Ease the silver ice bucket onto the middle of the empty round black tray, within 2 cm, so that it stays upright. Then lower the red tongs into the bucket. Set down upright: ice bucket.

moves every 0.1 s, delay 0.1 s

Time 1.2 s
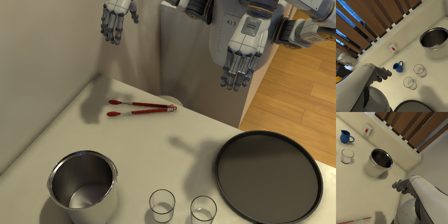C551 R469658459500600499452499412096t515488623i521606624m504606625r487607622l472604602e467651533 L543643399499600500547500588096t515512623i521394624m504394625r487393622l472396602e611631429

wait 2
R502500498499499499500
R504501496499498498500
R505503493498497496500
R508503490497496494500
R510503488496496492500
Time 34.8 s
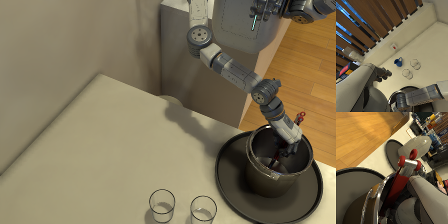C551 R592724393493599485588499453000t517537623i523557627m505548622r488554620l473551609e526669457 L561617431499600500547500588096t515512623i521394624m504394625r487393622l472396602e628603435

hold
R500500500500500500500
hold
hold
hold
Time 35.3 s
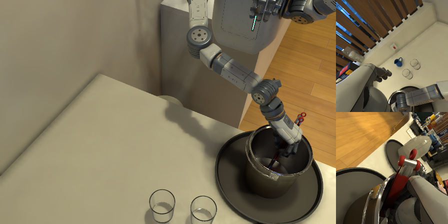C551 R592724393494599485588499453000t516537623i521557627m505548622r488554620l473551609e526669457 L560617431499600500547500588096t515512623i521394624m504394625r487393622l472396602e628603435

R500500500
Rt505520492
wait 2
Rt504515495i499481492
Rt501505499i500493498
Rt500499500i500501500m500501500r500501500l500501500
Rt500498500i500503500m500504500r500504500l500504500
Rt500496500i499506500m500506501r500506500l500505500
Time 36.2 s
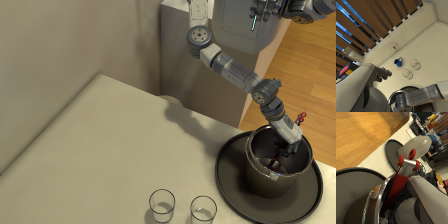C551 R592724393493599485588499453005t516534624i521561627m505548622r488554620l473551609e526669457 L560617431499600500547500588096t515512623i521394624m504394625r487393622l472396602e628603435

Rt500485499i499514497m500517502r500515501l500522500
Rt500476499i500518497m500520502r500518502l499523501
Rt500477498i500517496m500522502
Rt500486499i501508499m499515501r500511501l501511499
Rt499502501i501499501l501506499
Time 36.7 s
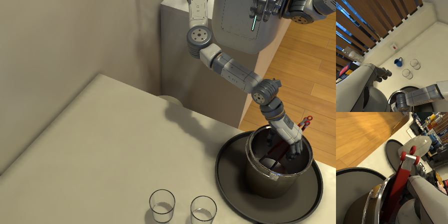C551 R592724393493599485588499453055t516508623i520583624m505574625r488574622l472577610e526669457 L560617431499600500547500588096t515512623i521394624m504394625r487393622l472396602e628603435

Rt499508501l500504499
Rt500508501i500497501
Ri500498500
hold
R500499500t500498500i500502500m500503500r500503500l500503500
R498492498
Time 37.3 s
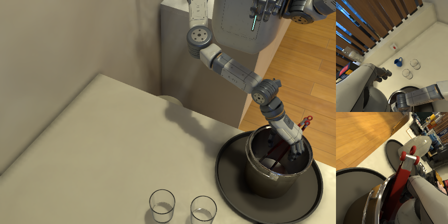C551 R592724393494599485588499453050t515514625i521579625m504579625r488579622l472582609e526669457 L560617431499600500547500588096t515512623i521394624m504394625r487393622l472396602e628603435

R495482497500501501500
R494470496
R495459495t500494500i500506500m500506500r500506500l500504500
R492454494t500482500i500517500m500517500r500518500l500515496e496471495
R489453493t501480499i500520499m500521500r500522500l500518493e494467497
